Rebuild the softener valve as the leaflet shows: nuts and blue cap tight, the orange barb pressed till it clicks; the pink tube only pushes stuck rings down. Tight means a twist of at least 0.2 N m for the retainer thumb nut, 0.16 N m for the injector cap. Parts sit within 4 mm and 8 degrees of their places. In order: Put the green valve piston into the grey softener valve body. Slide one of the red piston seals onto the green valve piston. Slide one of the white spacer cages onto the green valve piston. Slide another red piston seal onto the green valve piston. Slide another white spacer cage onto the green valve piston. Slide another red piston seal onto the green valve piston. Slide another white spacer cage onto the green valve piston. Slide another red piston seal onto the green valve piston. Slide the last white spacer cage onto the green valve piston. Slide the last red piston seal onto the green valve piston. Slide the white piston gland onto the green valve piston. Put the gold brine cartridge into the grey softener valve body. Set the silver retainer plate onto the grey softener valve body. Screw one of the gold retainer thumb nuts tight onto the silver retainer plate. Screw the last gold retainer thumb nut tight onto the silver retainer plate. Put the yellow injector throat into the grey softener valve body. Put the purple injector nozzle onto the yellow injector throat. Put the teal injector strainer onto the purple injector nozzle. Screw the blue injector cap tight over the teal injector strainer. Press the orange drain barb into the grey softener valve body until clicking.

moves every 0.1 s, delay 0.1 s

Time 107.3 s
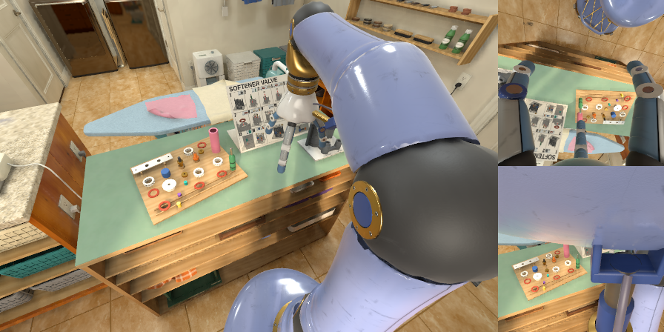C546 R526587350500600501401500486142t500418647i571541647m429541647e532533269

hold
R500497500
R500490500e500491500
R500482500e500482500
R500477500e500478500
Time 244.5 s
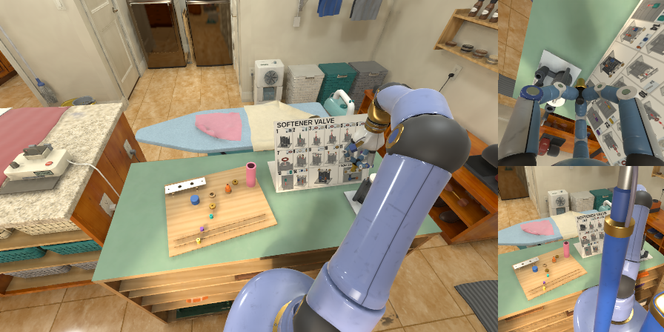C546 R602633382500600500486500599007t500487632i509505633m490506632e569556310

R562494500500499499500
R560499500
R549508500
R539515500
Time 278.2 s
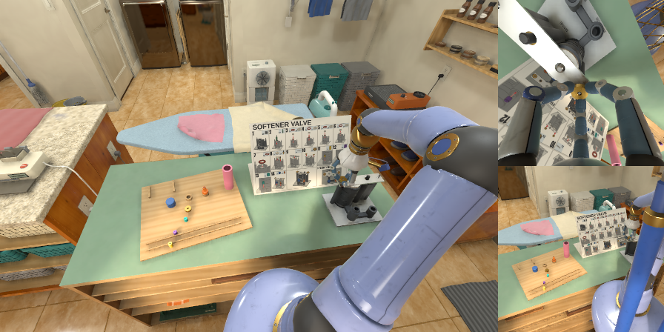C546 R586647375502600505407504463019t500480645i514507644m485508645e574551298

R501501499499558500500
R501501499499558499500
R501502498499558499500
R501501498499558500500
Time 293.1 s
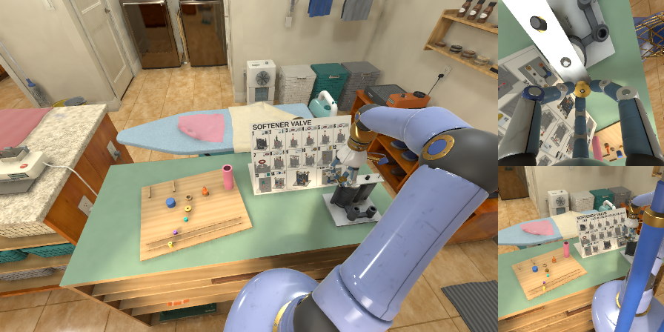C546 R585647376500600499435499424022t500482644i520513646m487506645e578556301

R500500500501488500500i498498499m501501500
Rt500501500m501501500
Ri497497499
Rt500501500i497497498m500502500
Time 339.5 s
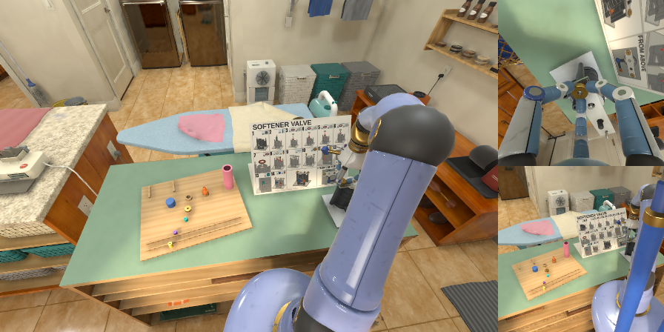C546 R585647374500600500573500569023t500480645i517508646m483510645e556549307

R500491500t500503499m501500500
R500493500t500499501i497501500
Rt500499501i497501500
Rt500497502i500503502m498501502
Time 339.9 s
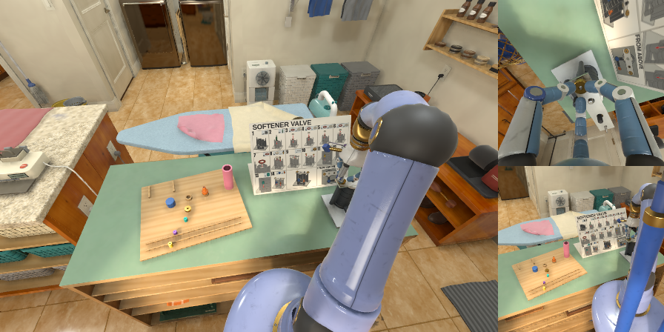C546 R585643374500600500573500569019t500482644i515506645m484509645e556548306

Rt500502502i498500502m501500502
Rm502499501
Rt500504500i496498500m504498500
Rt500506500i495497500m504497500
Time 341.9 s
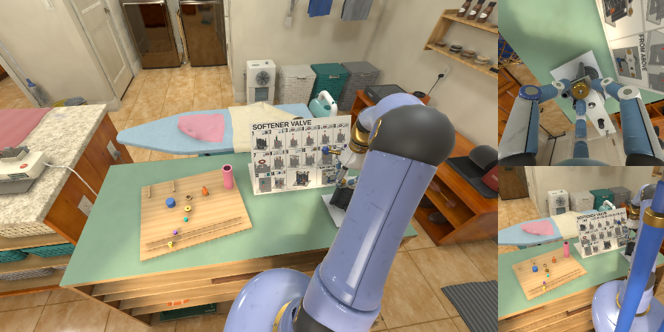C546 R585647374500600500573500569037t500473647i523513647m477513646e556549307

Rt500505500i495497500m504498500
hold
Rt500505500m504498500
Rt500505500i495497500m504498500
Rt500505500i495497500m504498500
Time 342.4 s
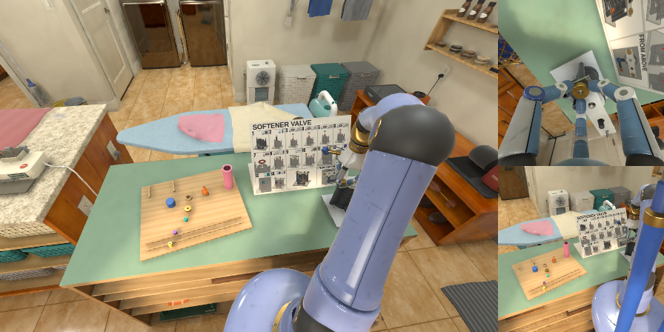C546 R585647374500600500573500569026t500479647i518510647m481511647e556549307

Rt500503500i495497500m504498500
Rt500500499i500500499m504497500
Rt500507497i491495496m506496497
Rt500519491i477486485m520488487
Rt500525487i470482479m527485481
R500500500500510500500
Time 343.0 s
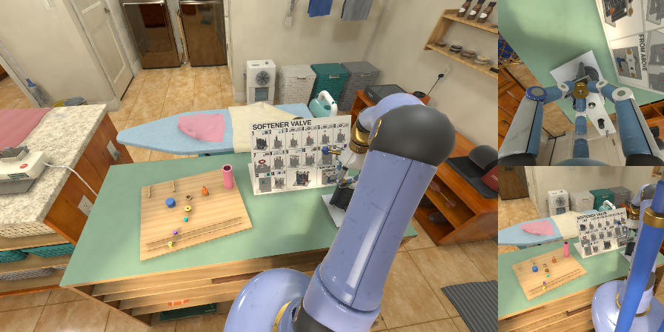C546 R585647374500600500573500569020t500481647i515510647m485508646e556549307

R500500500500529500500i472482480
R500499500500542499500m525486483
R500499500500547499500t500525486i468482477m527483479
R500499500500536500500t500528483i465482472m529480475
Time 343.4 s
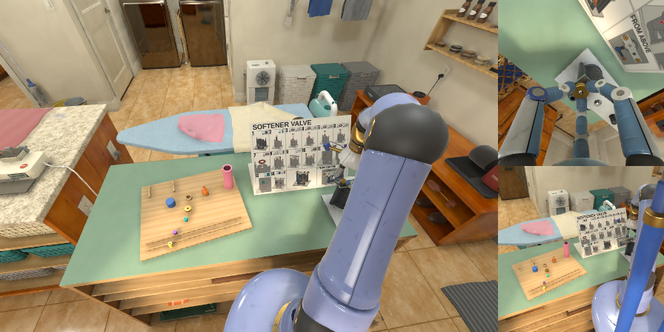C546 R585647374500600500592500538019t500482646i516508647m487510646e554549308

R500499500500518500500t500531481i462481469m532478472
Rt500528483i464482472m530479475
Rt500523488i470485480m524483483
Rt500522488i471486480m523483483
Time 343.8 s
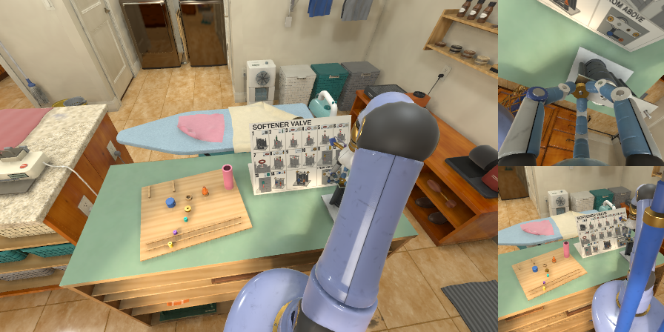C546 R585647374500600500600500506019t500482646i515508646m486509646e552549309

R500499500500510500500
R500499499500529500500
R500499499500542500500
R500499499499546499500t500524487i470484479m525482481e494501503
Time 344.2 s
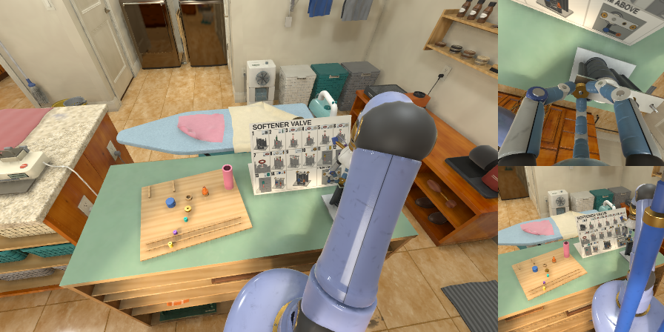C546 R585647374500600500599501486019t500482646i515508647m486509646e551549309

R500499499499536499500t500526485i467482475m528480477
R500499499500518500500t500529482i464481471m531479473
Rt500530481i463480469m533478471
Rt500528483i465482472m530479474
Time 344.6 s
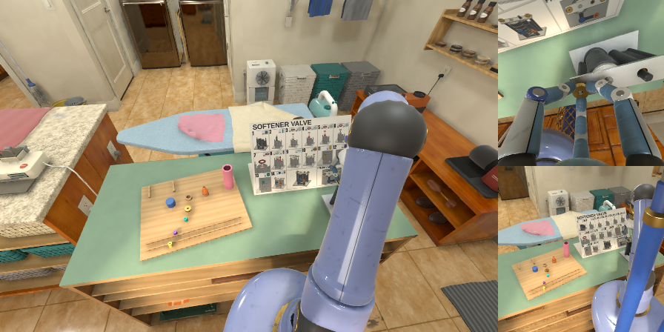C546 R585647374500600500580500441019t500482646i515508647m486509646e549549310

Rt500529482i464481471m531479473
R500499499500510500500t500530481i463481469m532478471
R500499499500527500500
R500499499499538499500
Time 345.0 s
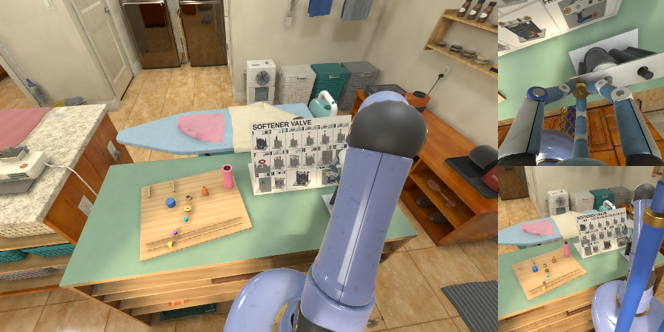C546 R585647374499600500573501432018t500482646i515508646m486509646e548549310

R500499499499543499500
R500499499500534500500
R500499499500517500500
hold
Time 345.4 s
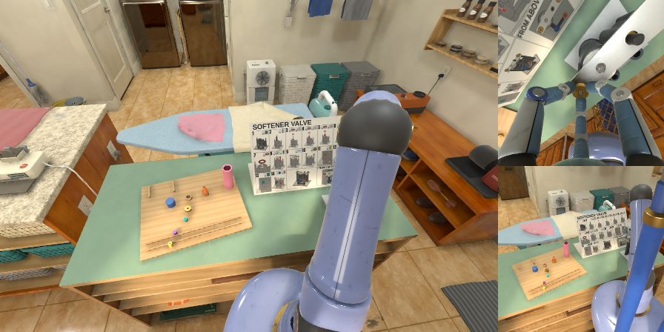C546 R585647374499600500529501404018t500482646i515508646m485508646e545550312

hold
Rt500524487i471484479m526483480
Rt500508497i489494495m510494495
Rt500499500i501500500m499500500
Rt500499500i501501500m499500500
Rt500499500i501501500m499501500
Rt500499499i501502499m499501499
Rt500496499i505504499m496502499
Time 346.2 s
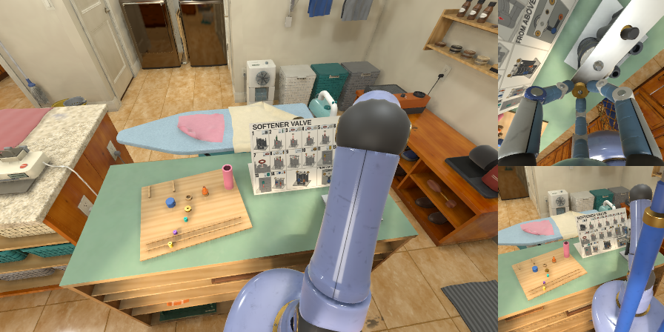C546 R585647374500600500528500404024t500479647i517509647m483509646e545549312

Rt500495499m495503500
Ri504502500
Rt500499500
R500500500500496500500
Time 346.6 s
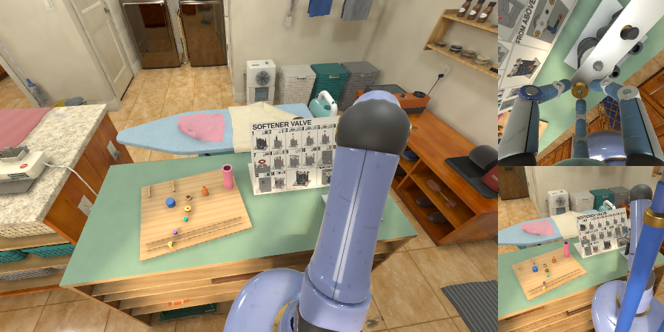C546 R585647374500600500528500404034t500474646i521512646m479512646e545550312

R500500500500476500500
R500500500500454500500
R500499500500444500500
R500499501500443501500
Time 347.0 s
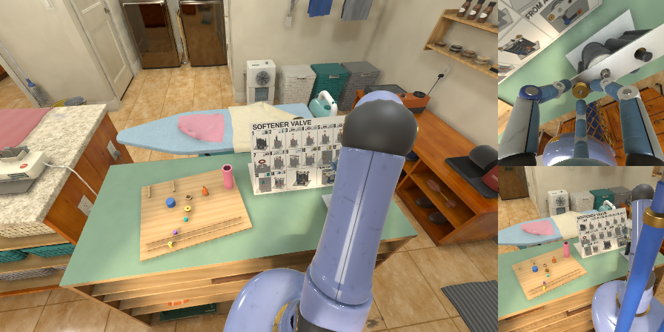C546 R585647374500600500575500434034t500475646i522512646m479512646e548549311

R499500501500442501500
R500500500500442501500
R499500500500441500500
R499500500500442500500
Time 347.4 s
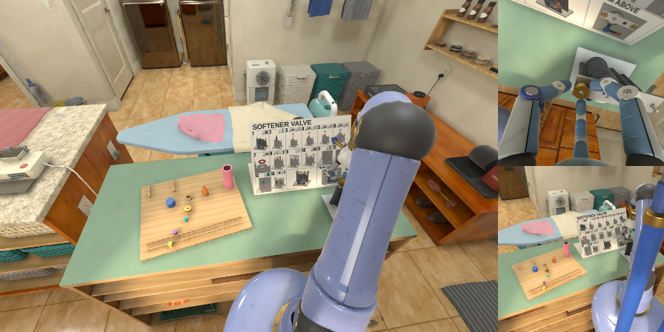C546 R585647374500600500600500503034t500475646i522512646m479512646e551549309

R499500500500442501500
R500500500500442501500e514500494
R500500500500442501500
R500500500500442500500
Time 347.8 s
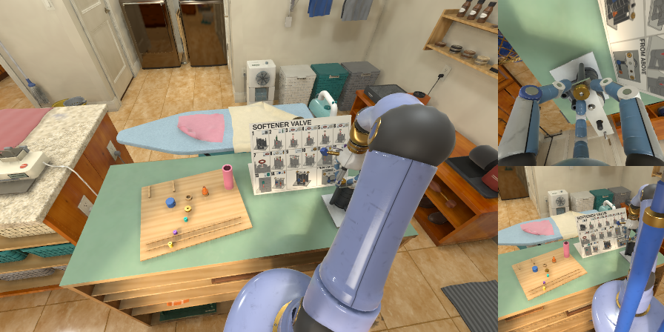C546 R584647374501600500562499579034t500475646i522512646m479512646e556548307

R500500501500442500500
R500499501499442500500
R500499500499442501500
R500500500500442501500
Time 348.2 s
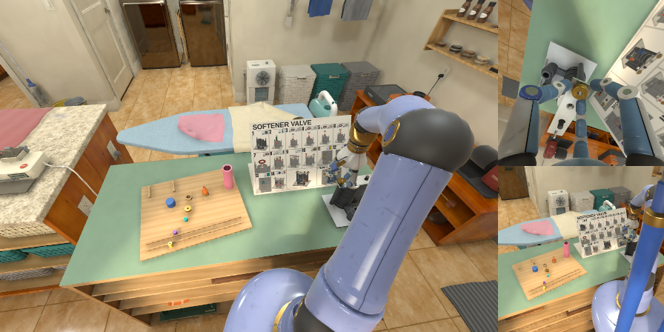C546 R584647374501600500480500598034t500475646i522512646m479512646e560549305

R500500500500443501500
R499500500500443500500
R499500500500442500500e515504494
R500500500500441500500
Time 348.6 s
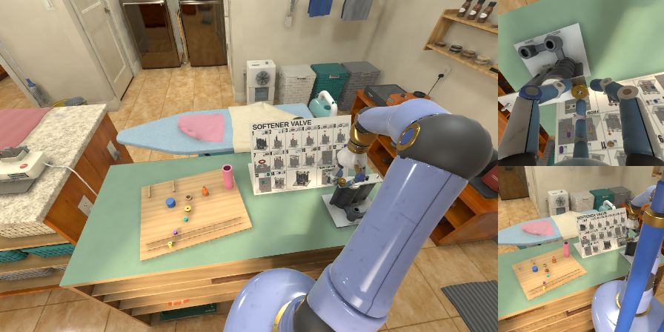C546 R584647374501600500413500549034t500475646i522512646m479512646e565550303

R501499500500442501500
R499499500500441501500
R499500500500442500500
R500500500500446500500
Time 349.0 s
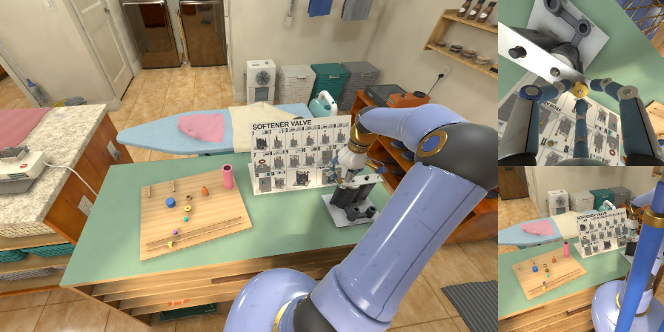C546 R584647374500600500407500464034t500475646i522512646m479512646e572552301

R500500500500466500500
R500500500500488500500
hold
hold
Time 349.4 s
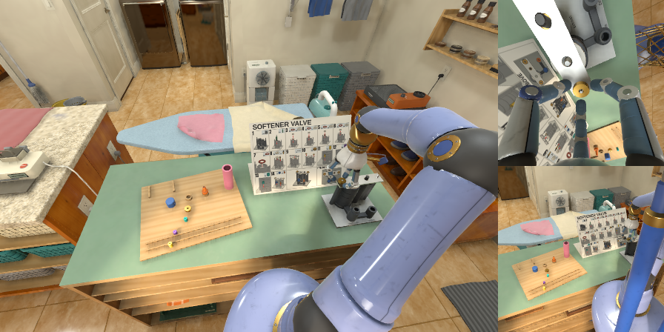C546 R584647374500600500429500430034t500475646i522512646m479512646e575553300

Rt500504500i496498500m503498500
hold
hold
Rt500504500i496498500m503498500
Rt500504500i501500500m503498500
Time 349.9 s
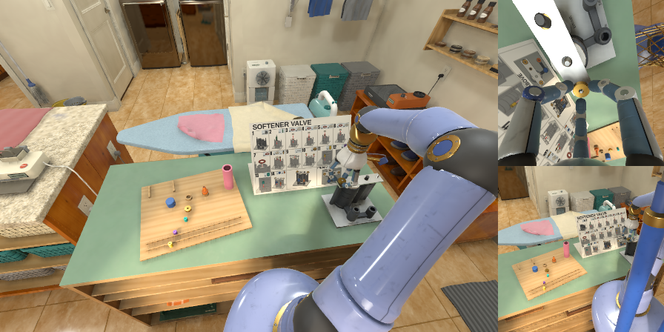C546 R584647374500600500428500430027t500479646i518511647m481511646e575553300

Rt500499500i501500500m503498500
Rm504498500
hold
Rm504498500
Rm504498500
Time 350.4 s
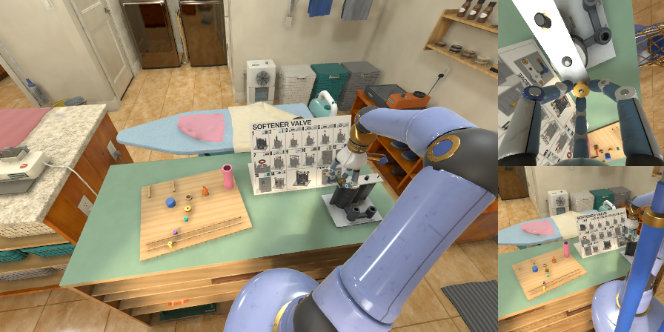C546 R584647374500600500428500430024t500478646i519511647m486508647e575553300

Ri499500500m501500500
Rt500508497i489494495m509495494
Rt500514494i481490490m517490489
Rt500509496i488493494m511493493
R501500500500511500500t500509496i486492493m513493493
R501500500500531500500t500511495i484490491m516491491
R500499500500546500500t500512494i482490490m517490489
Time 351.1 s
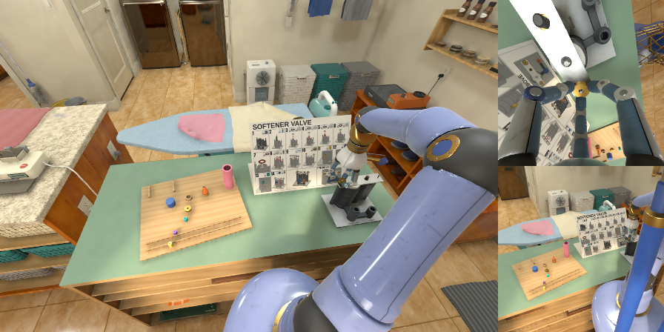C546 R584647374500600500424500435020t500480645i517510646m487507646e575553300

R500500499500551500500t500514493i480489488m519489487
R500500499500551500500t500517492i478489487m522487485
R500499499499551500500t500519491i476488485m524486483
R500500498499551500500
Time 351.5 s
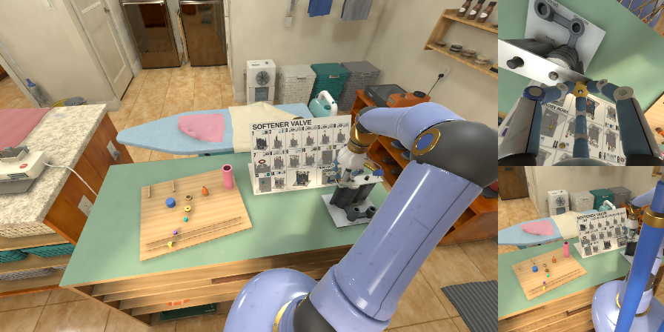C546 R584647374500600501400500500019t500480645i516509645m487507645e570551301

R499500498499552500500m524487483
R499500498499551500500e492498503
R499500498499551500500
R498500498500539500500
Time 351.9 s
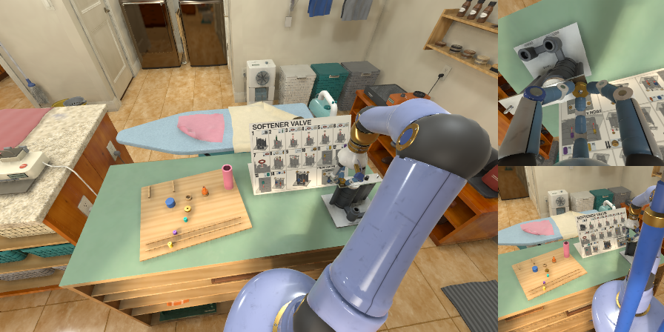C546 R585647374500600500435500576019t500481645i515510645m487507646e564550304

R497500498500518500500
hold
Ri479486486
hold
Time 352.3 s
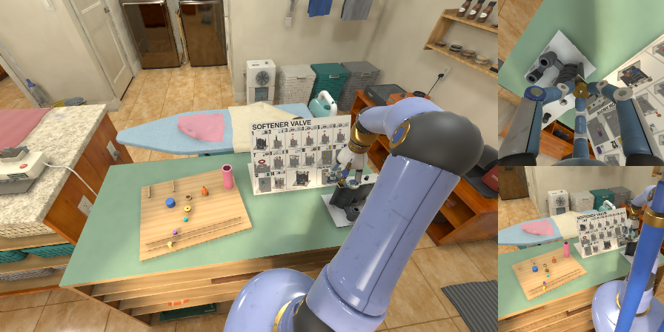C546 R585647374500600500457500590019t500481645i515510645m486507646e563549304

R498500499499508500500t500525485i471481477m534482472
R499500499499524500500t500526484i469480475m535481470
R499500499500535500500t500527483i468480474m535481469
R499499499500538500500i468481474m535481470
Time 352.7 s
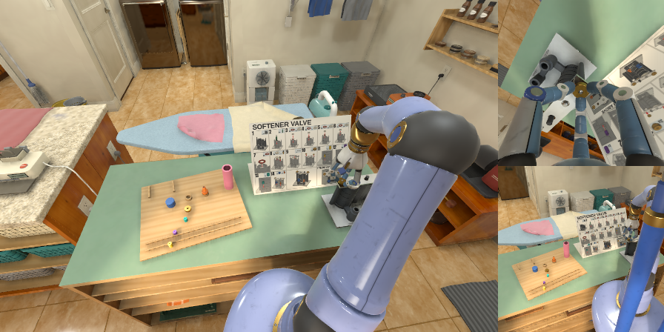C546 R585647374500600500479500598018t500481645i515509645m487507645e561549305

R499499499500530500500
R498499500500514500500
R498499500
hold
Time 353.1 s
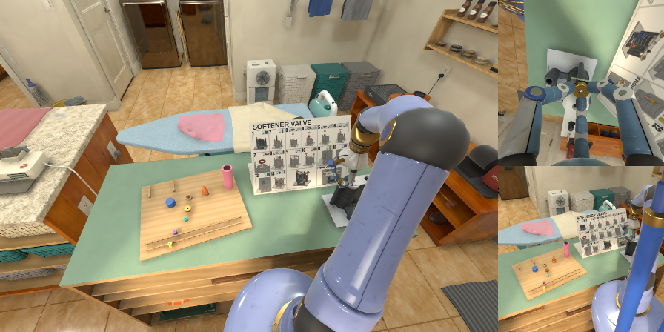C546 R585647374500600500514500599018t500482645i516509645m488508645e560549306

hold
R498499500500518500500
R498499500500537500500
R498499500500543500500
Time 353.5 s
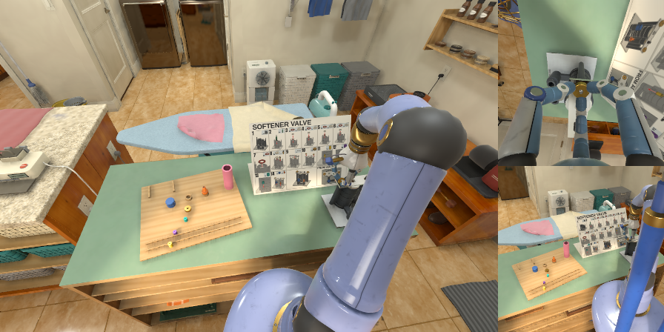C546 R585647374500600500540500592018t500482645i516509645m488508645e558549306

R498499501500541500500
R498499501500526500500
hold
R499499501500501500500
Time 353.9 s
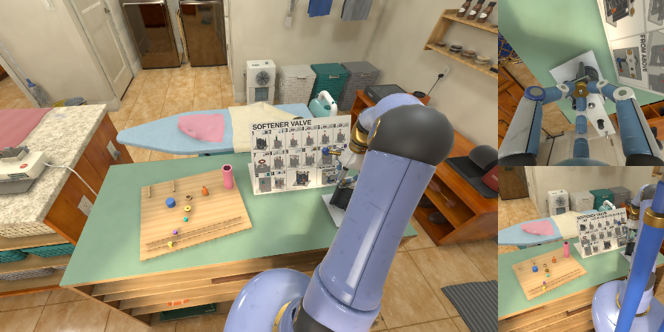C546 R585647374500600500572500569018t500482645i516509645m488508645e556549307

hold
R498499501500502501500t499526484i467482474m534480470
R498499501500517501500
R499499500500533500500
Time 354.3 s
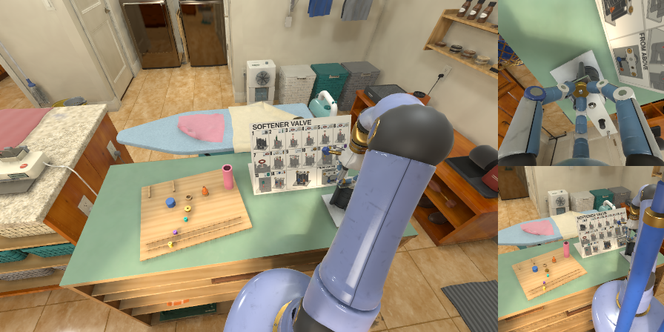C546 R585647374499600500580501561018t500482645i516509645m488507645e555549308

R499499500500541499500e495499502
R499499501500540500500
R499499501500525500500
hold
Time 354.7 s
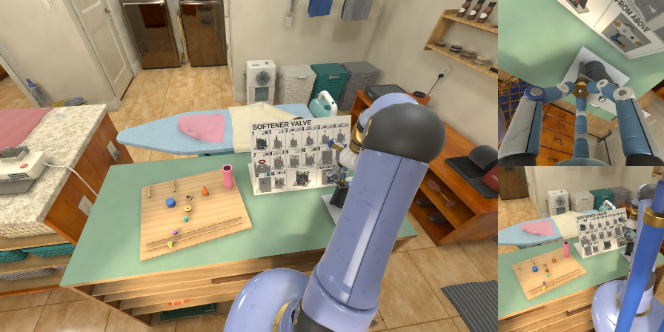C546 R585647374499600500599501516018t500481645i516509645m488507645e554549308

R500499501500501500500
hold
R500499501500502500500
R500499501500512500500
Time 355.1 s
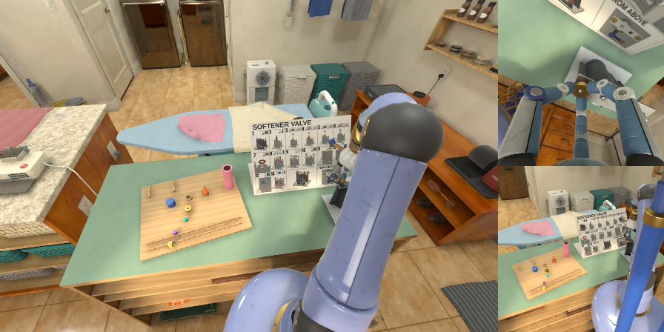C546 R585647374500600500599500511018t500481645i516509645m488508645e553549308

R500499501500523500500
R500499502500528500500t499526484i466483474
R500499502500527500500
R500499502500517499500
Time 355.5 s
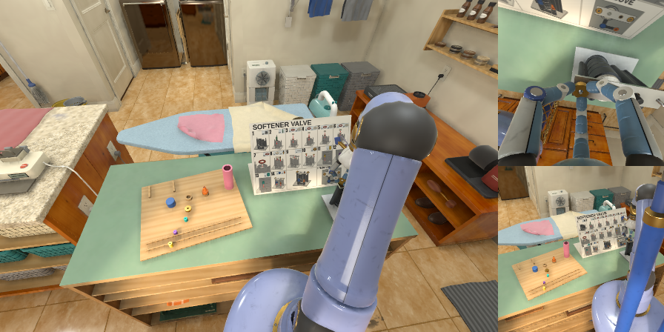C546 R585647374499600500598501479018t500482645i516508645m488509645e552549309

hold
hold
Rt499526484i466485475m533478469
R501499501501502500500
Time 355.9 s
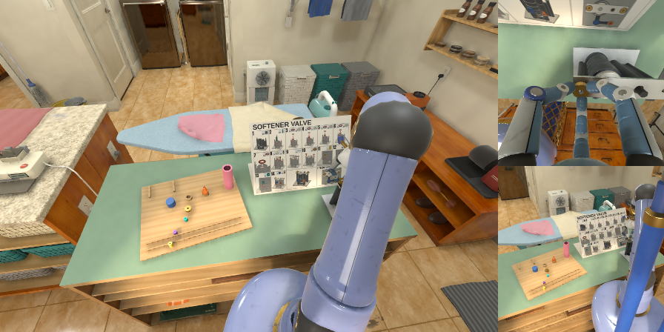C546 R585647374500600500595500469018t500482645i516508645m488508645e551549310

R501499501501515500500
R501499502500526500500
R501499502500520500500
R501499502500508500500
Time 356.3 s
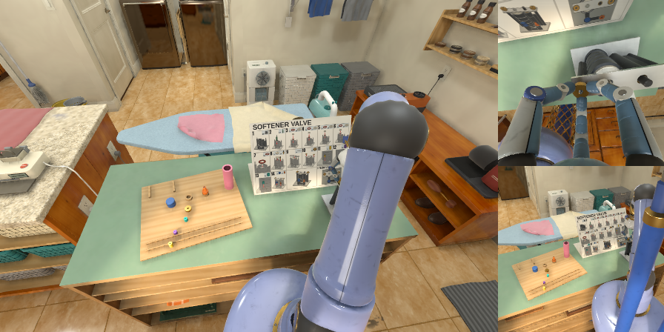C546 R585647374499600500584501446018t500482645i516508645m488509645e549549310

hold
hold
R502499501500508499500t499526484i465486475m533477468
R502499501500514499500
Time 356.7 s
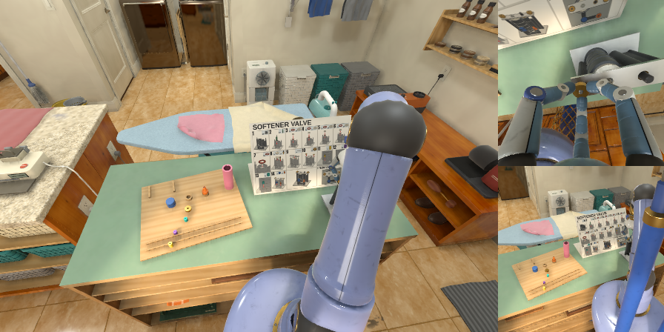C546 R585647374500600500580500441018t500481645i516508645m488509645e549549311

R502499501500510500500
hold
hold
R502499501501504500500
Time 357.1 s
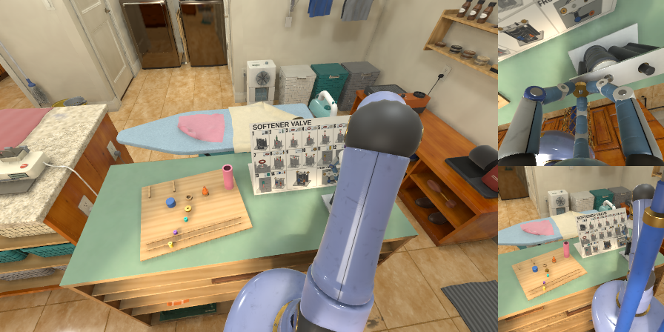C546 R585647374499600500575500434018t500482645i516508645m488509645e549549311

R502499501500507500500t499526484i465487475m533476468
R502499501500505499500
hold
hold
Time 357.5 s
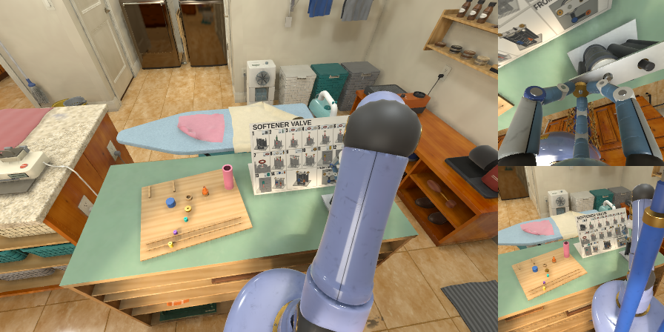C546 R585647374500600500571500429014t500481645i502514640m491507644e548549311

Rt499529482i486481487m528477471
Rt500522487i491484489m524492481
R504501501t500520489i493485492m523494484
R504501501500500500500t500496504i515499511m491512508
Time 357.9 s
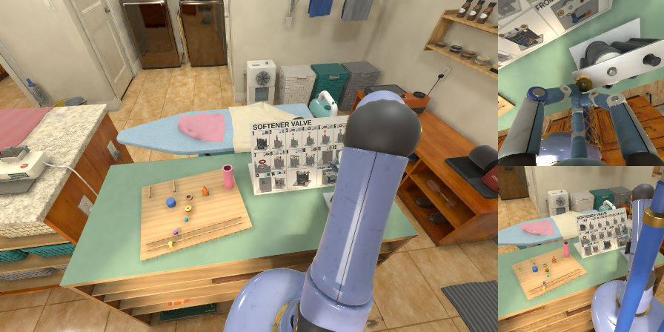C546 R584647374500600501570501429003t500487644i495507636m496495639e548549311

Rt500501503
Ri512498508
Rt500503501i507496505m495509504
Ri505496504
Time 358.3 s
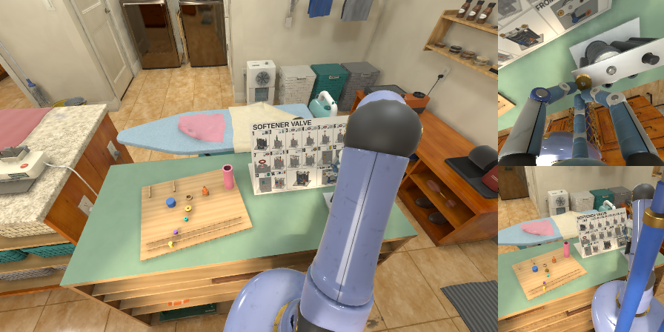C546 R585646374499600501570501429009t500485647i501508643m487506647e548549311

Ri504495503
Ri503495503
R503501502t500507497i502494500m506497497
R503498502t500514493i494490494m515492492
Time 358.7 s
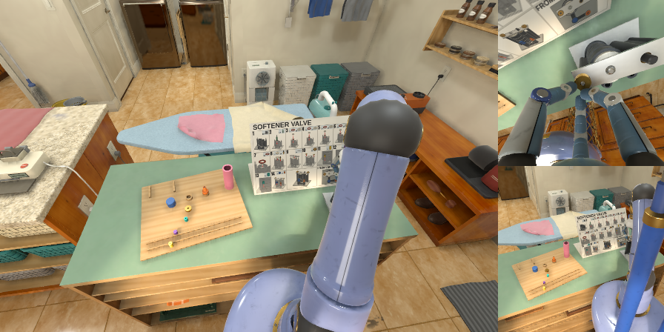C546 R585646374499600501570501429009t500485648i500507645m487507647e548549310

R503495502t500516492i491488491m518490490
R503493502t500511495i494490494m513494493
R503495501t500508496i495496497m508499496
Rt500505498i497498498m506501498
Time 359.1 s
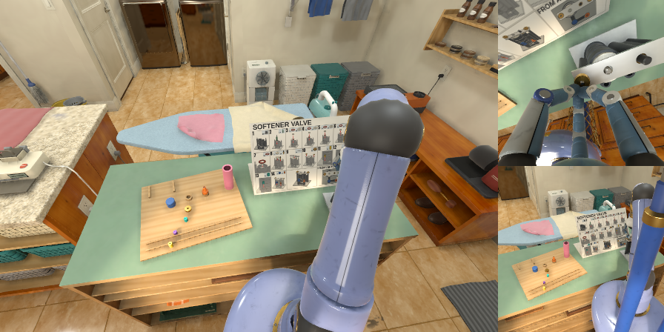C546 R585644374500600501570501429000t500490645i502502644m491501644e547548310

Rt500504498i498498498m505501498
Rt500502501i501500503m503503502
Rt500503501
Rm504501501
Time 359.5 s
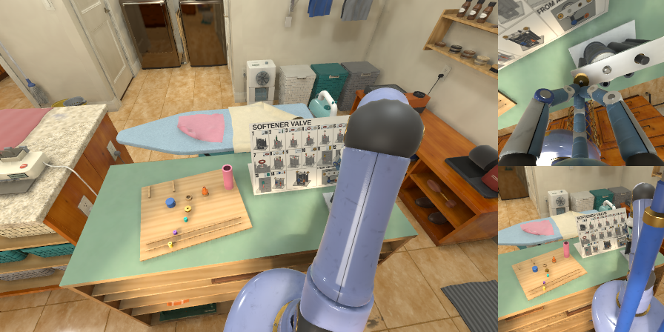C546 R585644374500600501570501429001t500490647i504504647m490504647e547548310

Rt500493500i510504500m496504500
Rt500487499i515507499m491507499
Rt500483499i518509499m486509499
hold
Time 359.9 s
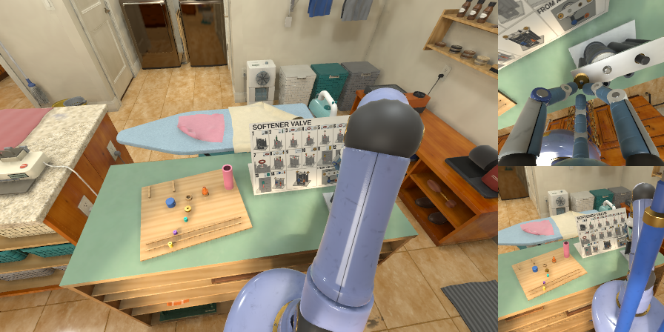C546 R585644374500600501570501429022t500480647i515509646m484509646e547548310

hold
Rt500498500
hold
hold
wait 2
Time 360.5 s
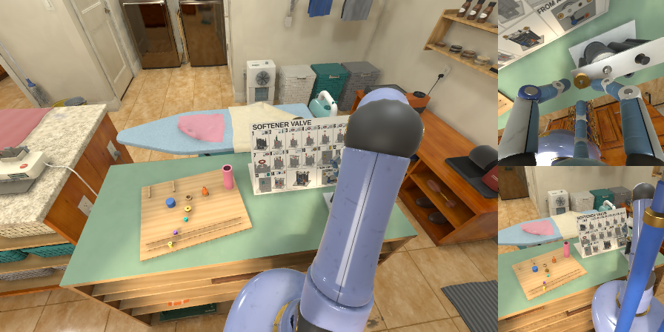C546 R585644374500600501570501429037t500473646i523513646m477513646e547548310

hold
R499498500
R493491499
R485484499500498500500
R468488499500494500500
R453498498500489500500
